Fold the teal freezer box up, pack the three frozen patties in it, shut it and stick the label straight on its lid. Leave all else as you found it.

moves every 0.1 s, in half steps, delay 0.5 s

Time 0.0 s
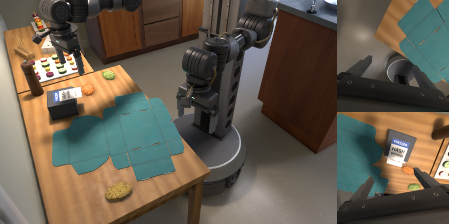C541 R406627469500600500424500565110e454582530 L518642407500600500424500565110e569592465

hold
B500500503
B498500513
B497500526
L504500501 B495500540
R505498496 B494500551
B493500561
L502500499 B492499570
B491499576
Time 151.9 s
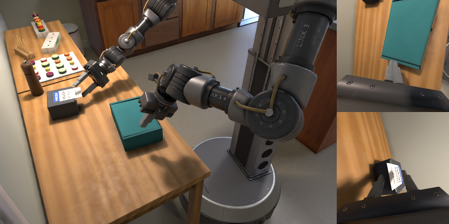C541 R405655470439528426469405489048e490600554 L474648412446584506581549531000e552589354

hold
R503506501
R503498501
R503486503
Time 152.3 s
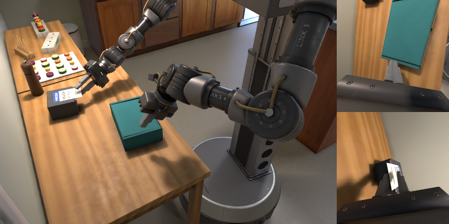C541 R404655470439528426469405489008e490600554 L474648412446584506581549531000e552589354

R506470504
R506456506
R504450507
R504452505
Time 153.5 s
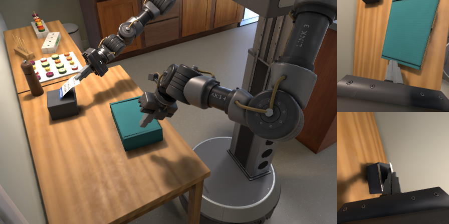C541 R406641472439529426469406489000e490597564 L474648412446584506581549531000e552589354

R545494476499500503500
R579492459
R598492448497498505500
R610494440
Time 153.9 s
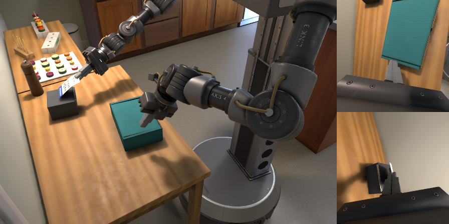C541 R406640472439528426469405489000e490597564 L474648412446584506581549531000e552589354

R614496438
R611498441499500503500
R613504441497500505500
R613508441
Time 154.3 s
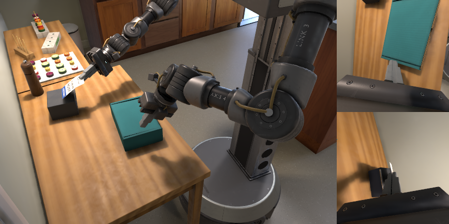C541 R416639467439527425470405489000e497601565 L474648412446584506581549531000e552589354

R612510439
R610514440499498503500
R605516443497498505500
R590518453
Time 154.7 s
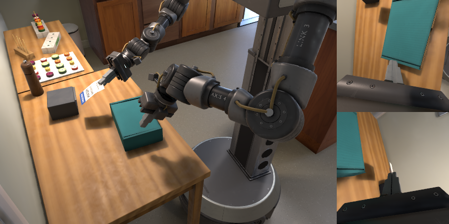C541 R438639455439525425473404490000e510607561 L474648412446584506581549531000e552589354

R566512465499500503500
R536506482
hold
hold
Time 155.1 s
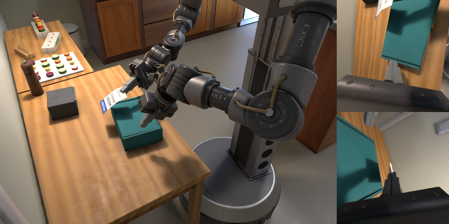C541 R460641444439523424475404491000e525612554 L474648412446584506581549531000e552589354

R498500501
hold
hold
R503506501 L489498512502502499500
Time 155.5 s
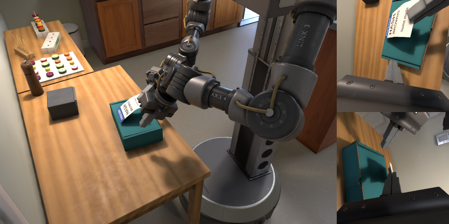C541 R471643438439522424477403491000e531614550 L474648412446584506581550531000e552589354

R504514501 L475498525506502498500
R508526504 L456496544508504497500
R506532504 L443498555508504497500
R508534506500498500500 L437500563508504497500
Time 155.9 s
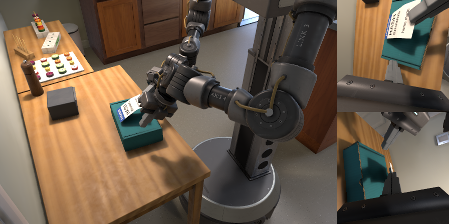C541 R471643438439522424477403491000e531614550 L474648412446584506581549531000e552589354

R509534503 L440508565509504497500
R508528504 L447522562508502497500
R507522502 L455534555508502497500e458502550
L474538536
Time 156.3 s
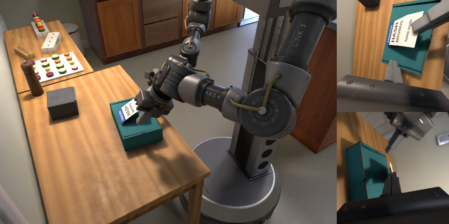C541 R472646438439522424477403491000e532614549 L469648418447584510582547531000e545590360

L489532512
R500500500 L500526500
R500500500501500502510 L502516499
hold
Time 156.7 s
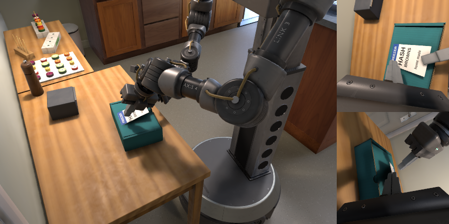C541 R473653439440521423477403491000e533614548 L457651430449585516584544532000e535591371

L502510499
hold
R503500501
R510500511
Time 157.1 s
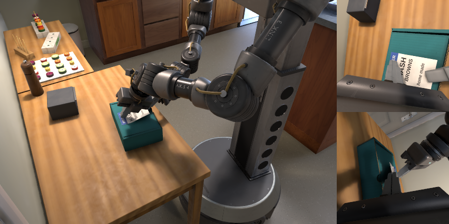C541 R474653439439521423477403491000e533614548 L455656433450585517584543532000e534592373

R519500525499502498500
R528498545499504498500
R529496560500504500500 L503506501
R514490571500504500500 L509492503
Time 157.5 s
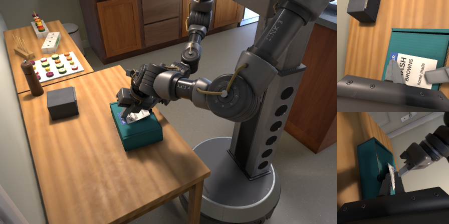C541 R474653439439521423478403491010e533614548 L455656433449584517584544532000e535592373

R491484573500506500500 L522476508
R478480573 L536478513
R476480572500504500500 L546492516
R474478572501504502500 L538516513
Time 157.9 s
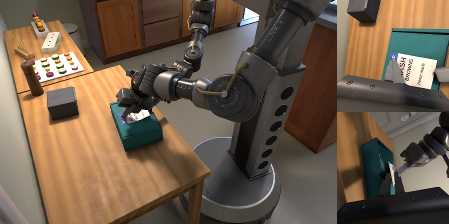C541 R478653445438521424477403492010e537613555 L455656433449584517584544532000e535592373

R473480570500506500500 L522526508
R477484558 L505526503
R482488542498504501500 L503514501
R491494522 L508490504
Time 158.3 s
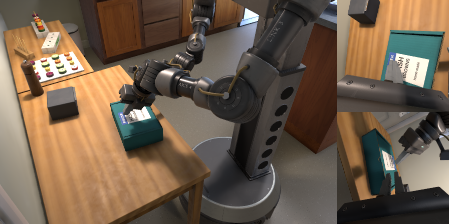C541 R476650459436522426476403492010e537609567 L459653435450585517584543532000e537593371

R496498508 L519476506
L536476513
L546492516
L539514514
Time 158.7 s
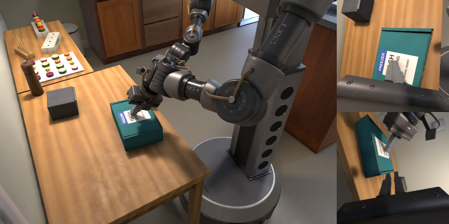C541 R472646472434522428476403493010e536604576 L463657436449585517584544533000e540594371

L519528506
L505526503
hold
L501490496
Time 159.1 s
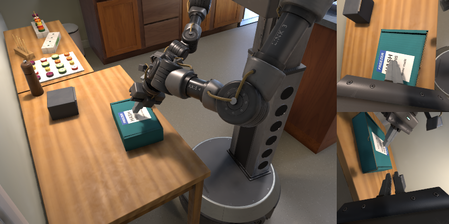C541 R471646474433521428476403493010e536604577 L468653438450585517584543532000e542596371

L502468489
L507448466e503484472
R500500500500500500540 L514440440500500500540
L520454415500500500540
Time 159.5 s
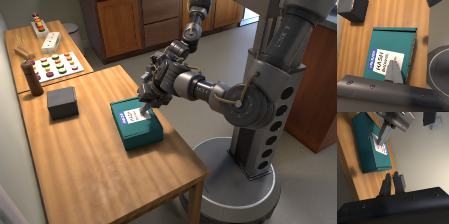C541 R471646474433521428476403493010e536604577 L471657439450585517584543533000e544597371

L522470404499500498540
L524482397499500498540
L521488400500500500534
L521492417
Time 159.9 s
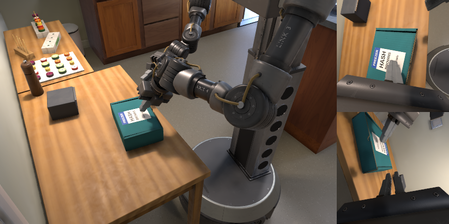C541 R471646474433521428476403493010e536604577 L472650435450585517584543532000e545594366

L516494440
L508496468
hold
hold
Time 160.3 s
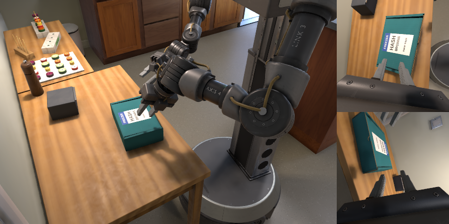C541 R471646474433521428476403493050e536604577 L477644417450585517584543532048e554588352

hold
L500500500
hold
hold
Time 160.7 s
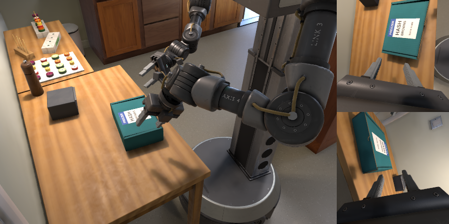C541 R471646474433521428476403493050e536604577 L480643406450585517584543532060e559585347

hold
hold
hold
hold
